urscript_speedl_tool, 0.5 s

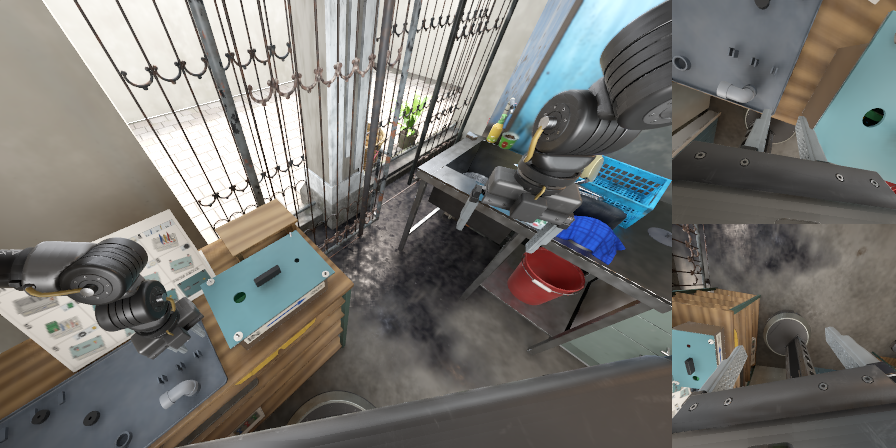R 300 337 278, 0 100 0, 89 0 -45, 110. L -346 599 164, 0 100 0, 64 -1 77, 35. Base. Camera 768, 0 74 67, 100 0 0

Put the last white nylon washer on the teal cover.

speedl(in_tool([0.000, 0.000, 0.000, 0.00, 0.00, 0.00]), a=5) # right
rq_move(0) # right
speedl(in_tool([0.072, -0.221, 0.041, 0.00, 0.00, 0.05]), a=5) # left
rq_move(174) # left
set_base([0.000, 0.000, 0.000])
